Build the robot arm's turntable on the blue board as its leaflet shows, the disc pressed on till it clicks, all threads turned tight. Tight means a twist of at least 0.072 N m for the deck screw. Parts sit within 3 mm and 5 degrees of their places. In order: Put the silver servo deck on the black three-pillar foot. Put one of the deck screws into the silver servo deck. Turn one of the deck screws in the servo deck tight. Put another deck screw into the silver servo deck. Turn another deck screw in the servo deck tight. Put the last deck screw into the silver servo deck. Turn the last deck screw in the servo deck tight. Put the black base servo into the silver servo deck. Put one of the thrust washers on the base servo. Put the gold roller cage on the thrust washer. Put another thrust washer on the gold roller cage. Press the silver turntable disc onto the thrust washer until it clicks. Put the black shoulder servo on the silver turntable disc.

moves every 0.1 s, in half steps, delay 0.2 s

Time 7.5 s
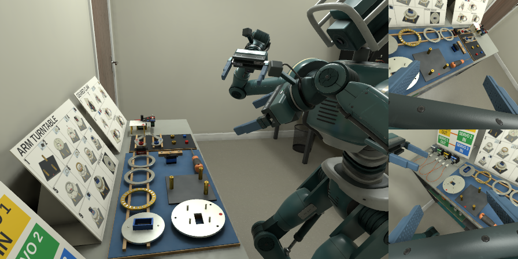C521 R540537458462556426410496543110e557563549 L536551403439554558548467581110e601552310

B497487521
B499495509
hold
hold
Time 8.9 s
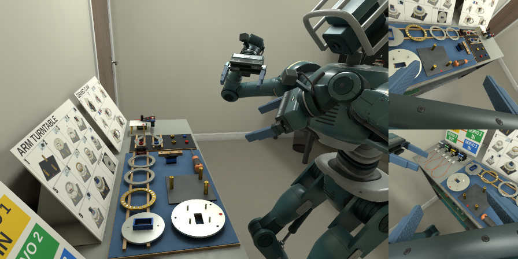C521 R540543459469556423406496535110e547567551 L540557403434554553541467585110e616556318

R500540500e500542500 L500542500e500540500
R500536500e498538500 L500536500e498540500
R500526500e493530496 L500526500e494538500
Le494520500
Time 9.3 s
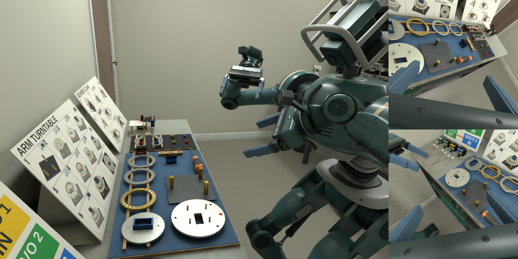C521 R540554459469556423406496535110e548579551 L540568403434554553541467585110e617567318

R500502500
hold
hold
hold
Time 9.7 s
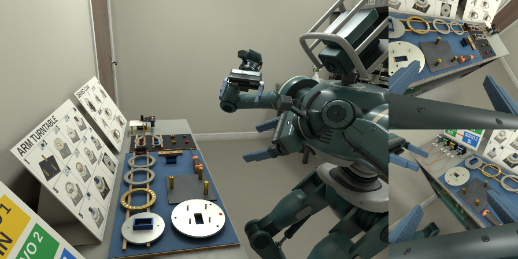C521 R540555459469556423406496535110e547581550 L540569403434554553541467585110e616570318

hold
L492504498
L476512496498504501500
L456522493493508502500e478506505
L439536488491508502500e474506504
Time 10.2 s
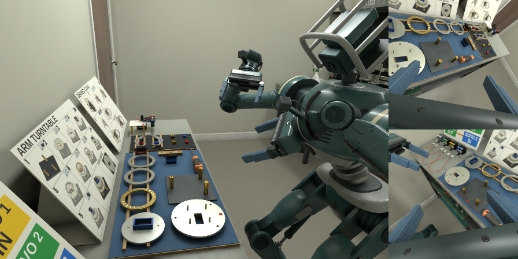C521 R540555459469556423406496535110e547581550 L539570402434554553541467585110e616570318

L426552483487510503500e467506508
L419570479480512505500e462506511
L419584477476512504500e460504512
L426592475474512504500e465504509
